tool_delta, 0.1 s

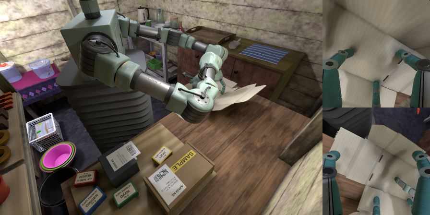R 154 552 682, -18 95 25, 80 0 60, 142, tips 0 -93 140, 80 46 140, -78 46 140. L 282 599 780, 1 100 -1, -12 1 99, 111, tips 0 62 146, 56 -33 147, -55 -32 147. Base. Camera 1435, -4 68 73, 100 6 0

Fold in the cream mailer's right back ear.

R499501500500500500499t500501500i500500500m499501499 L501501505499501500471t500488500i484509501m516509500 B500500500
